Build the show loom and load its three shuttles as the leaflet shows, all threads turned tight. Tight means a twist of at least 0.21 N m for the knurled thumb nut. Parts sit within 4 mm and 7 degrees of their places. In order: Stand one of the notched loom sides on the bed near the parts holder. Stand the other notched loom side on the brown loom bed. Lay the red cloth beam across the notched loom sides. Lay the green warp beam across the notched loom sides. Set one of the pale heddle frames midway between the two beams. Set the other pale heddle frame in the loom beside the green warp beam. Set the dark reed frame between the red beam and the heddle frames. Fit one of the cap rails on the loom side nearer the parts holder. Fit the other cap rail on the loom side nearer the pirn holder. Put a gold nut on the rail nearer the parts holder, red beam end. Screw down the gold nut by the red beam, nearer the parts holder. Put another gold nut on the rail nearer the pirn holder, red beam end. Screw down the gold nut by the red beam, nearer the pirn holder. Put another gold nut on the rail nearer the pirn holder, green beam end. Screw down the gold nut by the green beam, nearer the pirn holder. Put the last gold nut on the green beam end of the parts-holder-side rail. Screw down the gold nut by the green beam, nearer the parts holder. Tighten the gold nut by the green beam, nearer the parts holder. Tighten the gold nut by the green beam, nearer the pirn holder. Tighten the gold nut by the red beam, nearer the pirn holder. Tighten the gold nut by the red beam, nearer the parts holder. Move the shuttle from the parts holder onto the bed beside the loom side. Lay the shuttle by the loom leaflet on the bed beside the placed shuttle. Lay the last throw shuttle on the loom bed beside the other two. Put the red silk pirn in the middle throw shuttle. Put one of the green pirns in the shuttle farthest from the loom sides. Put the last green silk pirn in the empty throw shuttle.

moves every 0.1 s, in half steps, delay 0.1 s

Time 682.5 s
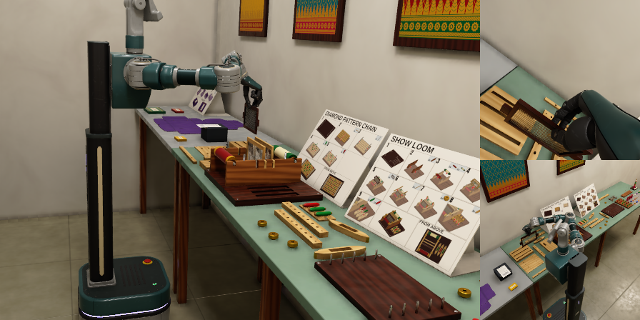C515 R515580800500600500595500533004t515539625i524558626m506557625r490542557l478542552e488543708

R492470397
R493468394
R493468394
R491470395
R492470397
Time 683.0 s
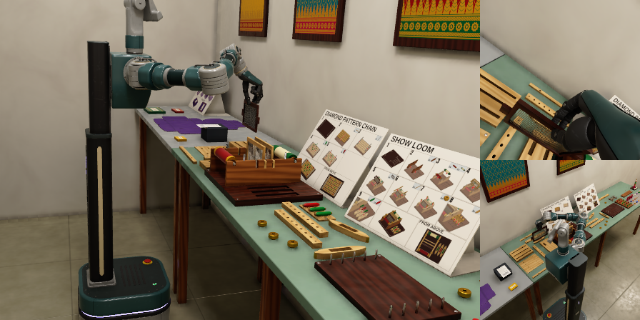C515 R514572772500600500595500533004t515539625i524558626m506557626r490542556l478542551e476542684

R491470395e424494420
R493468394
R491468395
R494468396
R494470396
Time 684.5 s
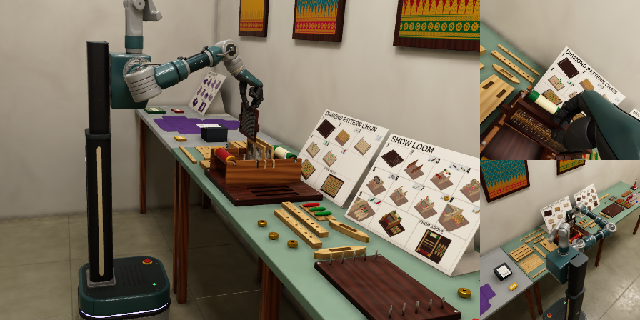C515 R511569700500600500595500533004t515539625i524558626m506557626r490542556l478542551e422545649

R497548499
R498528501
R497512503
hold
hold
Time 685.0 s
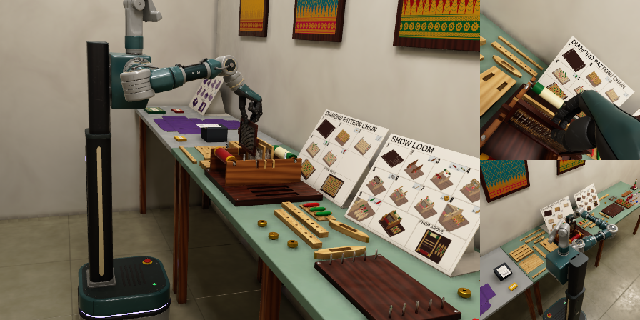C515 R511580699500600500594500533004t515539625i524558626m506557626r490542556l478542551e419546648

R498498501
R498498501499500498500
R498500501
R498500501501498497500
R498500501500498496500
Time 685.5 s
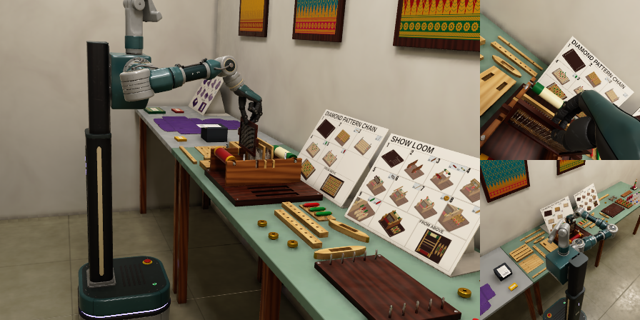C515 R511580699501600500594499533004t515539625i524558626m506557626r490542556l478542551e418546648

R496502502498498496500t500511496r500501500
R497504503498498496500
R497510503
R499518503
R497526503
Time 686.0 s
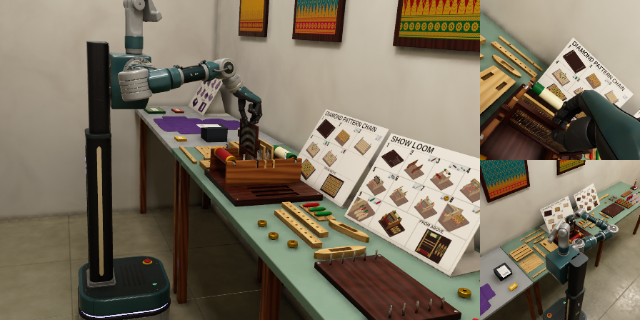C515 R511582699503600499594497534004t514539625i523557626m506557626r490543556l478542551e417546648

R498532501
R498534501
R496534502
R497524503
hold
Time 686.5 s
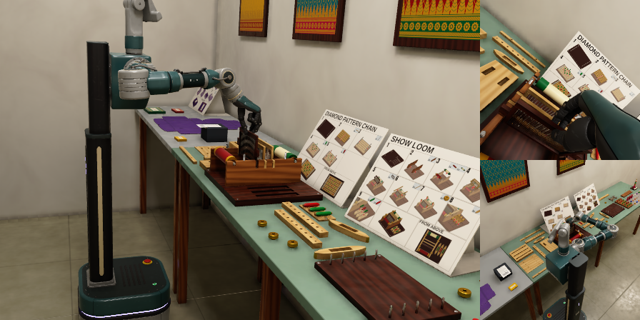C515 R511590699503600500594497534004t514539625i523557626m506557626r490543556l478542551e416545648

hold
hold
R498500501
R498504501
R496508502501502497500
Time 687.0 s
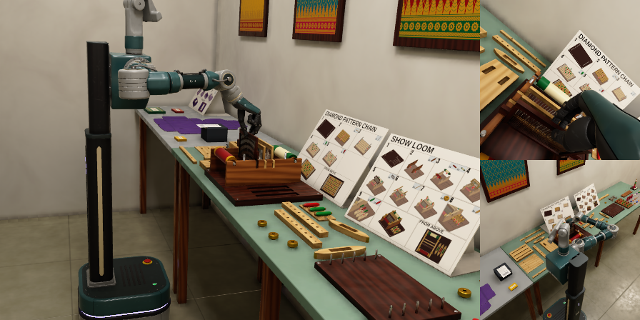C515 R511591699503600500594497534004t514539625i523557626m506557626r490543556l478542551e416545648

R496508502
R496508502
R499510503
R499510503
R499510503
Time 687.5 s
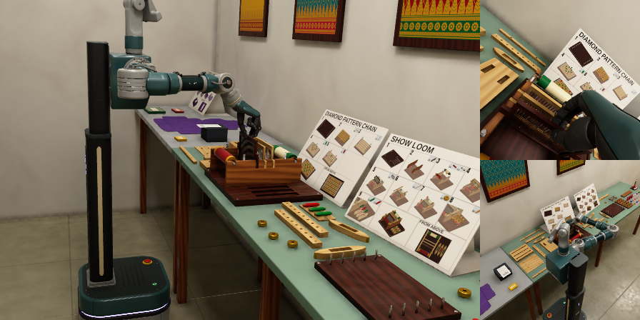C515 R511594699504600500594496534004t514539625i523557626m506557626r490543556l478542551e415545648

R498510501
R496510502
R496510502
R496510502
R499510503
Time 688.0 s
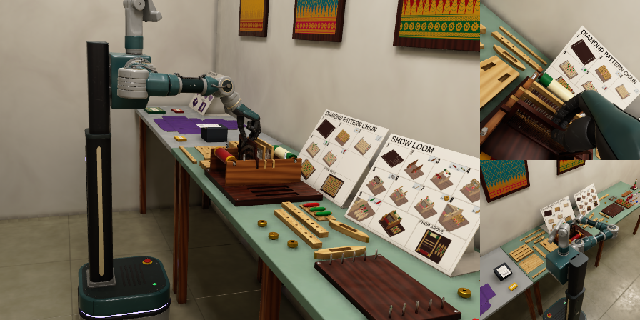C515 R511597699504600500594496534004t514539625i523557626m506557626r490543556l478542551e415545648

R499508503
R499508503
R498508501
R498506501
hold
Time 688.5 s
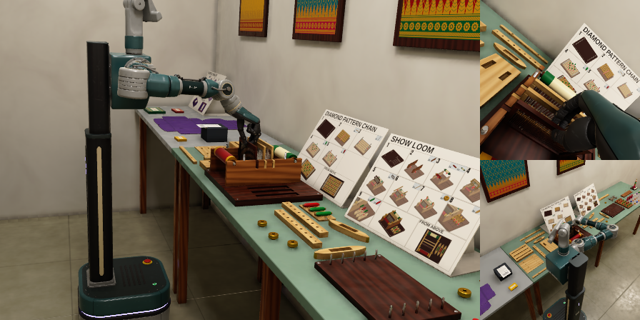C515 R511600699504600500594496534004t514539625i523557626m506557626r490543556l478542551e415545648

hold
Rt501508498i500495499m500496499
Rt500503499i500498499m500499499
Rt500499500i500501500m500501500
Rt500499500i499502500
Rt500499500i499502500m500502500
Rt500498500i500503500m500503500
Rt500497500m500505500
Ri500501500
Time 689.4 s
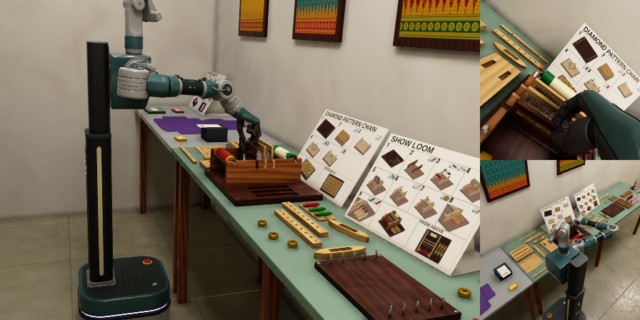C515 R511600699504600500594496534009t514536625i523560626m506559625r490543556l478542551e415545648

Rm500506501
hold
Rm500506502
hold
R501496502m500506502
R501484502m500506502e499508498
R502466504m500506502
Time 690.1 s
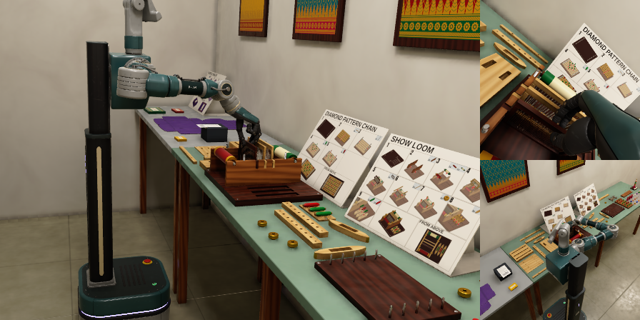C515 R511599699505600500594496534013t514534625i523561626m506562625r490543556l478542551e415545648

R504446509t500499500m500501500r500499502l500499501
R512436519m500495499r500498503l500499504
R535454541501500502500r500497505l500499503
R557484567t501500499m500496499r500499506l501499505
R573510582499500503500r500500504l501500503
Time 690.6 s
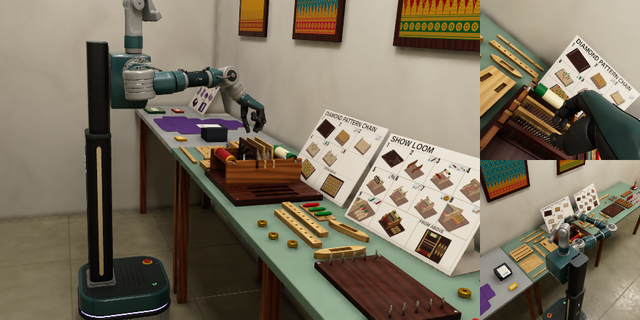C515 R516588704504600501594496533014t514533625i523561626m506562626r490541560l478540554e421546649

R576522585r500501503l500501503
R576526585r500500502l500500502
R573526584500500500500r500500502e602506549
R573526582e596504556
R575524583500500500500r500499501l501499501e590504561
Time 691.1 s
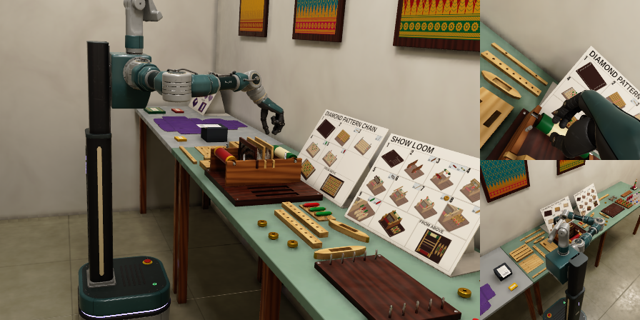C515 R536594725502600500594498534013t515533624i523561626m506561625r490541565l478540558e449547659

R573526584e587508569
R573524584e584512577
R573524582500500500500l500500501e576510580
R573526582
R575526583
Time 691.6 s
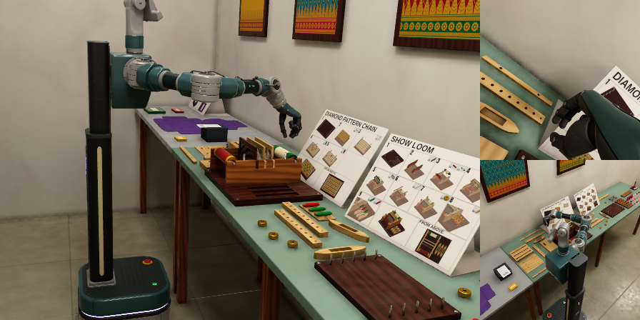C515 R555601746500600500594500534013t515533624i523561626m506561625r490540566l479539559e471549677

R575526581500500500500
R571530578
R567536573
R556550563
R543562549500500500500e522532591
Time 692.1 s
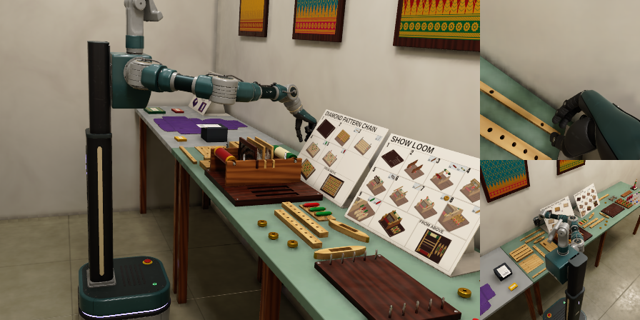C515 R574610767499600500594501534013t515533624i523561626m506561625r490540566l479539560e486553703

R526572530e513532571
R515572515
R504560505
R499542503
R496522502
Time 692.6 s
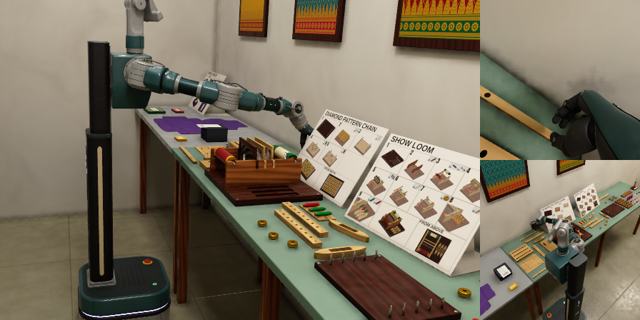C515 R580626773499600500594501534013t515533624i523561626m506561625r490540566l479539560e489561719

hold
hold
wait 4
R496496500
hold
hold
